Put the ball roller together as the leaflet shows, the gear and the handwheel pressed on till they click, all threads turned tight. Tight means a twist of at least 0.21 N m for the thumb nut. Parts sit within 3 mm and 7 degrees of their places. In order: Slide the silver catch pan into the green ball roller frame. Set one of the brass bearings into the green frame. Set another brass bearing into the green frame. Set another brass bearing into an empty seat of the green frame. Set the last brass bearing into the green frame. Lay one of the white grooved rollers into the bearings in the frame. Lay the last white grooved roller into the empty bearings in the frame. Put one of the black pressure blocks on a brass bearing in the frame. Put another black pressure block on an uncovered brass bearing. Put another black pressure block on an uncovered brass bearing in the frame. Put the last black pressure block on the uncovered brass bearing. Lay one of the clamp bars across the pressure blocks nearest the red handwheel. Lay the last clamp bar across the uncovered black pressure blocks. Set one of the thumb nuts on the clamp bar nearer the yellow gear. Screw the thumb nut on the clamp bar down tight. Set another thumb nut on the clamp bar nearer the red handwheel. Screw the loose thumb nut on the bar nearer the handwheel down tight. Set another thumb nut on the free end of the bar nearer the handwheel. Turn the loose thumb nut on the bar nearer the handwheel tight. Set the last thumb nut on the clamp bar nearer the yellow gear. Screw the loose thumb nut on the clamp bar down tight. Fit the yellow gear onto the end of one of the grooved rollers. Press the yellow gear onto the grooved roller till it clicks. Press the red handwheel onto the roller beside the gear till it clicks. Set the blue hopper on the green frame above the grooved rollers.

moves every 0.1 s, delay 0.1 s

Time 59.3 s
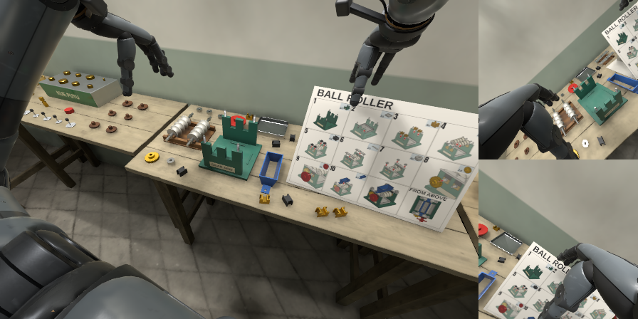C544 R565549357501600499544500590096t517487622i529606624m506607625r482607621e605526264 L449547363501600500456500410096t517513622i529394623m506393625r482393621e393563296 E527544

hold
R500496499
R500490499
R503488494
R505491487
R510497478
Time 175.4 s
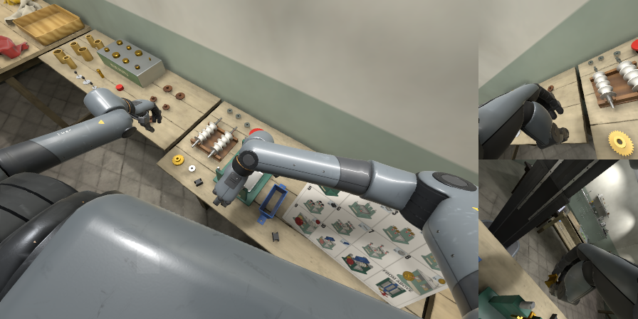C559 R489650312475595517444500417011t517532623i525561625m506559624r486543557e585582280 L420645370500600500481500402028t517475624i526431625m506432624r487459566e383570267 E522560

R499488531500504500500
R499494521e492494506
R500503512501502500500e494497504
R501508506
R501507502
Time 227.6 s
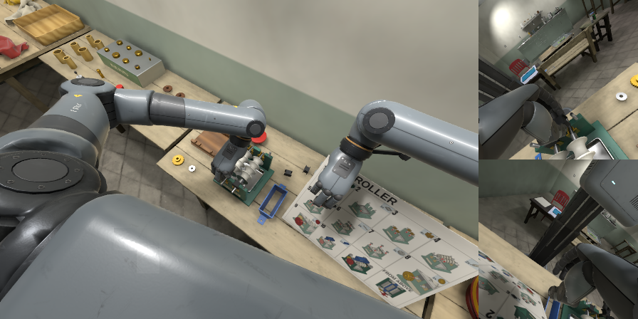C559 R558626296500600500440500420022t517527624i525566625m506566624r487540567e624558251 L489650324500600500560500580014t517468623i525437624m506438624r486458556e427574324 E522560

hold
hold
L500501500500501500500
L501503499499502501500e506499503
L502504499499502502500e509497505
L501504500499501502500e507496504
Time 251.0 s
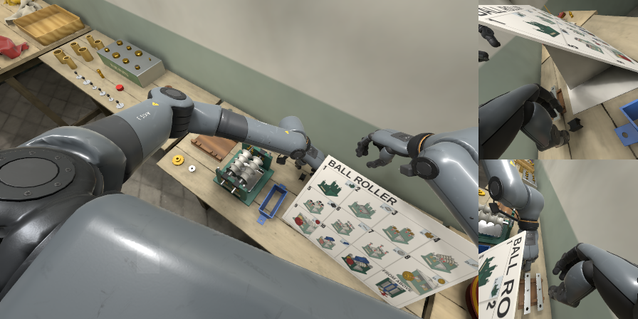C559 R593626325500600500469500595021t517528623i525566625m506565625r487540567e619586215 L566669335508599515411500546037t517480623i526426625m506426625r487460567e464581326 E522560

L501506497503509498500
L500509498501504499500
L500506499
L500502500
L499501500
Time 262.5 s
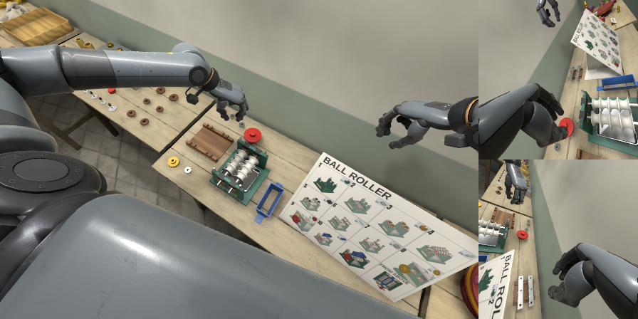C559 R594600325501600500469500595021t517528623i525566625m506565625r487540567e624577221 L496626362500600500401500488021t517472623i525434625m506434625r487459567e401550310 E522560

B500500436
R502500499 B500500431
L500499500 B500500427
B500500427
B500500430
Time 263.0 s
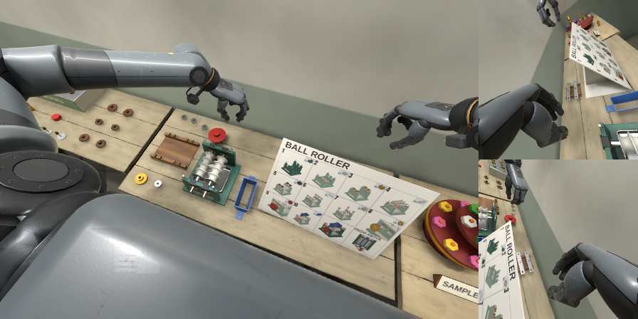C559 R594601325500600500469500595021t517528623i525566625m506565625r487540567e624577218 L496625362500600500401500488021t517472623i525434625m506434625r487459567e402550313 E522560

R500500499 B500500436
B500500444
R499500500 B500500454
R498499501 B500500467
L498500500 B500500482
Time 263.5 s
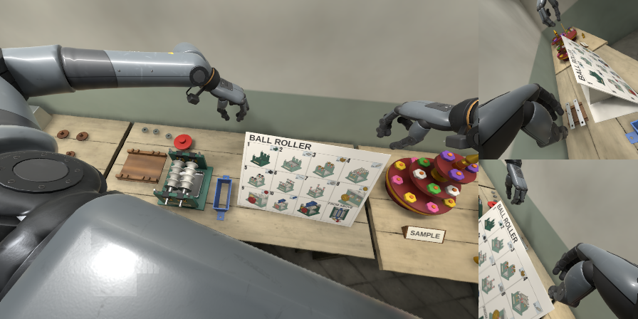C559 R594601325500600500469500595021t517528623i525566625m506565625r487540567e623577219 L496625363500600500401500488021t517472623i525434625m506434625r487459567e401550312 E522560

hold
R498500501 L497500500
L498500500
hold
hold
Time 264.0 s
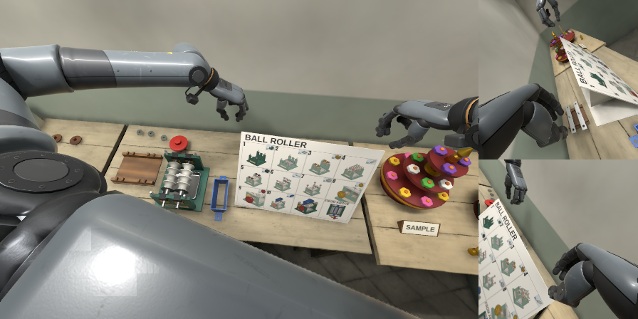C559 R594600325500600500469500595021t517528623i525566625m506565625r487540567e624578219 L495625362500600500401500488021t517472623i525434625m506434625r487459567e402550312 E522560

hold
Lt500501500i500499500
Lt500508501i501491502m500506495
Lt500521502i502477503m500518481
Lt500533500i503469500m500519466
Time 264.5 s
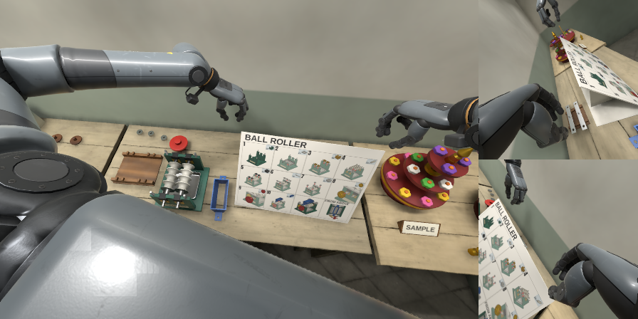C559 R594601325500600500469500595021t517528623i525566625m506565625r487540567e624577219 L495625362500600500401500488030t517479625i526424627m506442618r487459567e402550312 E522560

Lt500533498i503470497m500513462
Lt500523496m500506473
hold
Lm500502494
Lm500500495
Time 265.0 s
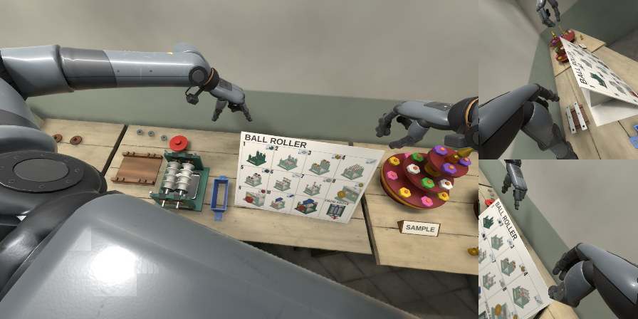C559 R594601325500600500469500595021t517528623i525566625m506565625r487540567e624578219 L495625362500600500401500488070t516512622i529395624m506457578r487459567e402550312 E522560

L500498500
L501492500
L503491500t501498501i500502501
L507500500500502500500
L510509500500503500500t500495502i499504501
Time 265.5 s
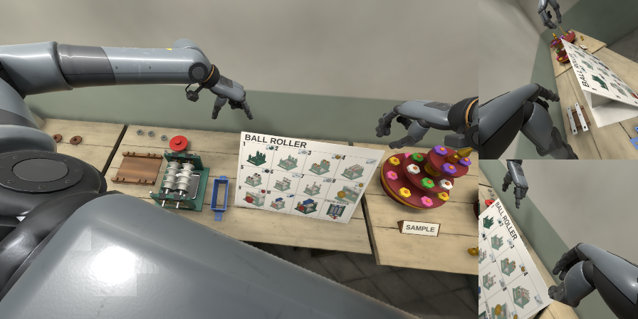C559 R594600325500600500469500595021t517528623i525566625m506565625r487540567e624578219 L498624363500600500401500490068t517511622i529397624m506456575r487459567e403550313 E522560

L510513501500503500500
L509513501500503500500t500494501i500505500
L508513501500503500500t500493502i500505502
L508514501500503500500t500499500i500501500
L508514501500503500500t500499500i500501500
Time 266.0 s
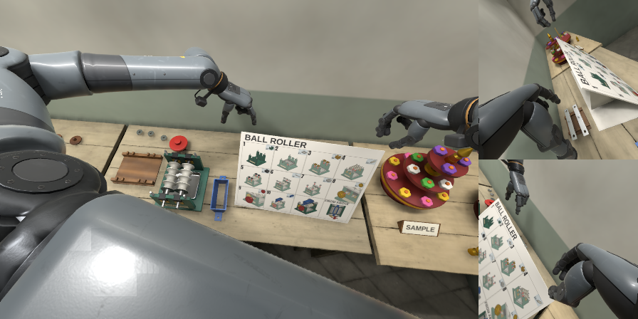C559 R594601325500600500469500595021t517528623i525566625m506565625r487540567e624578219 L502632363500600500400500496059t517505624i528403626m506456575r487459567e407556317 E522560

L509514500501503500500t500494501i500506501m500500499r500500499
L509514500500503500500t500498500i500501500m500500501r500501500
L509513500500503500500t500497499i500502499m500500501
L509513501500503500500m500500501r500500501
L508513501500503500500t500495499i500505499
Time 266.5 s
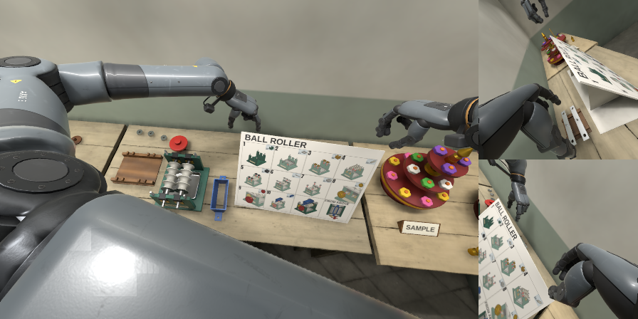C559 R594601325500600500469500595021t517528623i525566625m506565625r487540567e624578219 L507639363500600500400500501053t517501624i528406625m506456575r487460567e412562320 E522560

L508514500500503500500
L509514500501504500500t500494500i500506500
L509514501501503500500t500494500i500506500
L508513501500503500500t500494500i500506500
L508513501500503500500t500495500i500506500
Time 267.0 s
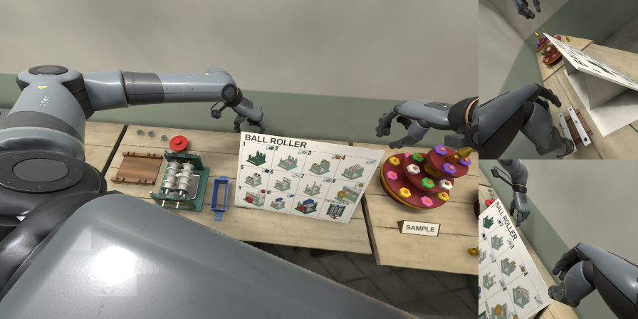C559 R594601325500600500469500595021t517528623i525566625m506565625r487540567e624578219 L512647364500600500400500508040t517492623i527415625m506456575r487460567e418567322 E522560

L509513501500503500500t500496500i500506500
L509514501500503500500t500497500i500505500
L509514500500503500500t500497500i500505500e512506504
L509513500500503500500i500505500
L509513501500503500500t500494500i500505500
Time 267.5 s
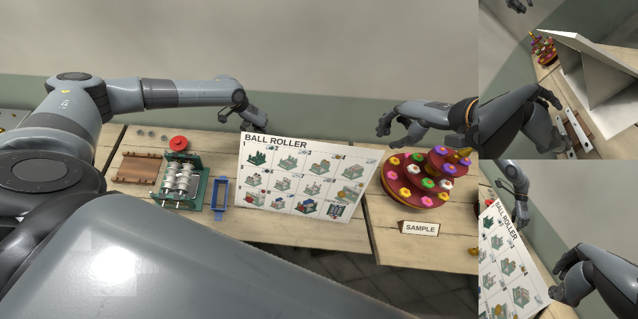C559 R594600325500600500469500595021t517528623i525566625m506565625r487540567e624577219 L516654364500600500401500513032t517488623i526423625m506456575r487460567e425572324 E522560

L508514501500503500500t500497500i500504500
L508514500500503500500t500493500i500505500
L508514500500503500500t499496500
L508514500501503500500t499492500i499504500
L507514501501503500500t500496500i500504500
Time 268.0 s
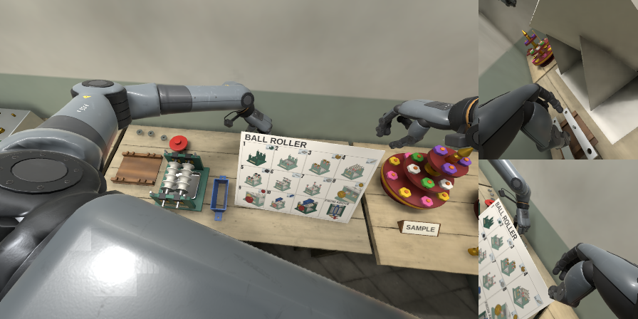C559 R594600325500600500469500595021t517528623i525566625m506565625r487540567e624577219 L521662365500600500402500519020t517479623i526430625m506456575r487460567e432577325 E522560

L506514501500503500500t500496500i500504500
L504514500t500496500
L502511500500501500500t500498500i500502500
L500506500t501492498i500508498m500500498r500500498
Lt501500500i500500501m500500499r500500499
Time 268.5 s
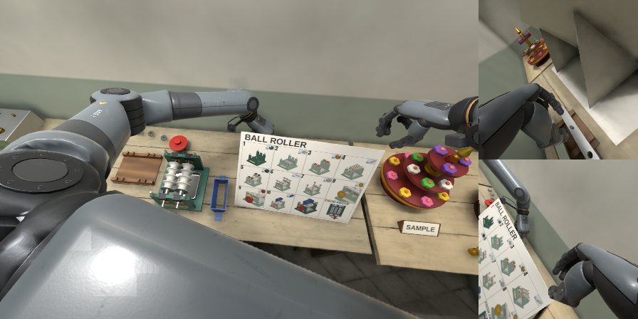C559 R594600325500600500469500595021t517528623i525566625m506565625r487540567e624577219 L523668365500600500402500522010t517473623i525437624m506456574r487460566e437581324 E522560

Lt500493499i499506499m500500499r500500499
Lt499502501i500496501m500500501r500500501
hold
hold
L500506500500500498500t500501500i500499500
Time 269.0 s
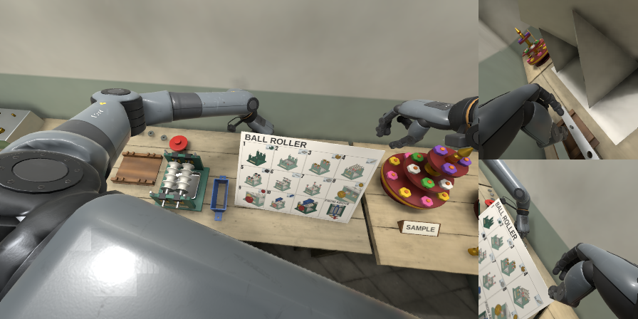C559 R594600325500600500469500595021t517528623i525566625m506565625r487540567e624577219 L523668365500600500402500522012t517474624i525433625m506456575r487460567e437581324 E522560

L499511500499500496500t500499500i500501500
L499513500499500496500t500499500
L500514500500500497500t500498500i500502500
L500512501500500498500t501496499i500504499m500500499r500500499
L500510500t501500500i500501500m500499500r500501500
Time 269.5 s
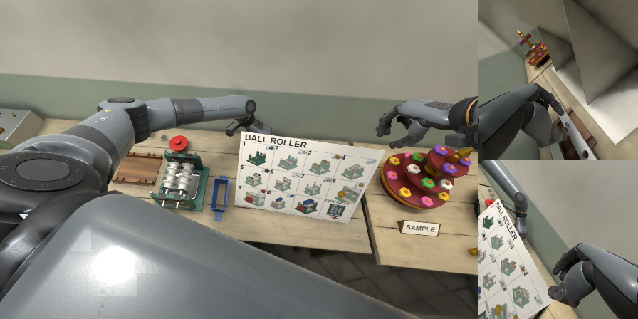C559 R594600325500600500469500595021t517528623i525566625m506565625r487540567e624577219 L523675365506600499403506522009t517472623i525436625m506456575r487460567e439586322 E522560

L500508500t500500501r500500501
L500505500t499501501m500500501r500500501
hold
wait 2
L500500500
L500501500
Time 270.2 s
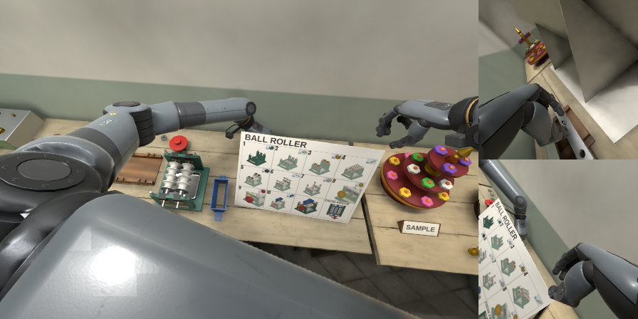C559 R594600325500600500469500595021t517528623i525566625m506565625r487540567e624577219 L523677365506600499403506522010t516472624i525436625m506456575r487460567e441587322 E522560

L500502500
L500502500
hold
L500501499
L500500500t501500499
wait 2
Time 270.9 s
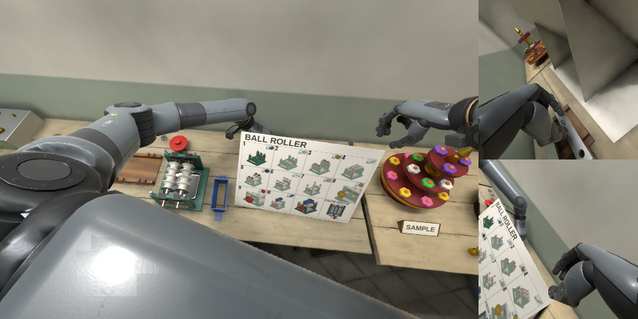C559 R594600325500600500469500595021t517528623i525566625m506565625r487540567e624577219 L523678365505600499403505522009t517472624i525436625m506456575r487460567e441587321 E522560

hold
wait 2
L499500499
L499500498t500499500i500502500
Lt500497500i500505500
hold
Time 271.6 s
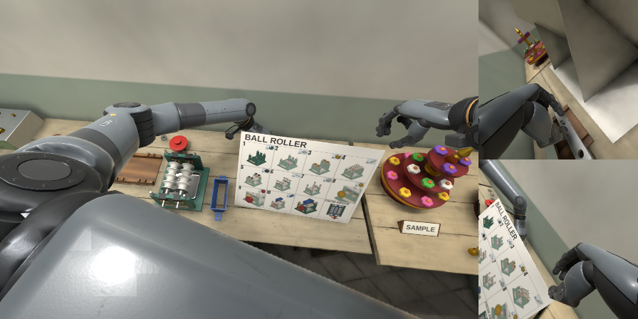C559 R594600325500600500469500595021t517528623i525566625m506565625r487540567e624577219 L523678365506600499403506522006t517470623i525439625m506456575r487460567e441587321 E522560

Lt500497501i500505500
Lt500497501i500505500
Lt500497500i500505500
Lt500495500i500505500
Lt499494500i499505500
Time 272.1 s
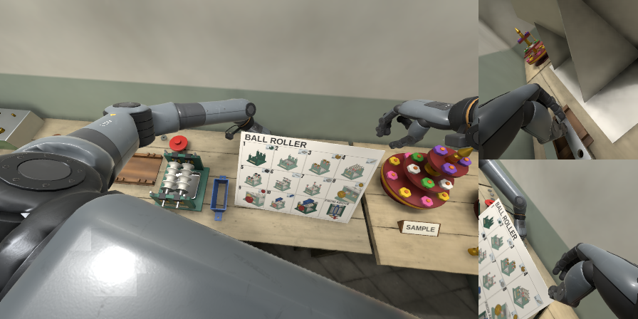C559 R594600325500600500469500595021t517528623i525566625m506565625r487540567e624577219 L523678365506600499403506522000t517465624i524445625m506456575r487460567e441587321 E522560

Li500505500
Lt500499499i500503499
Lt501493497i499509496m500500498r500500498
Lt503486494i499514493m500500497r500500497
Lt502485496
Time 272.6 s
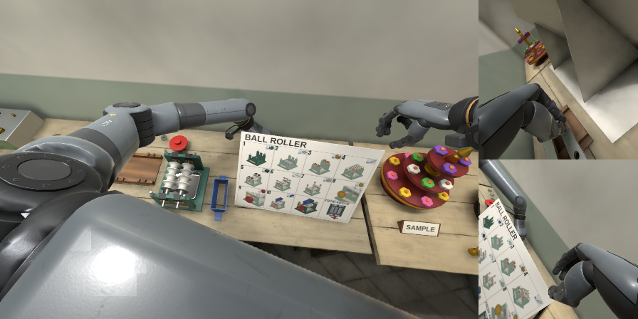C559 R594600325500600500469500595021t517528623i525566625m506565625r487540567e624577219 L523678365506600499403506522000t516463623i523454623m506456573r487460565e441587321 E522560

Lt502484495i499510495m500500497r500500497
Lt503482495i499512494m500500497r500500497
Lt504482493i499515492m500500497r500500497
Lt504481493i498518491m500500497r500500497
Lm500500497r500500497
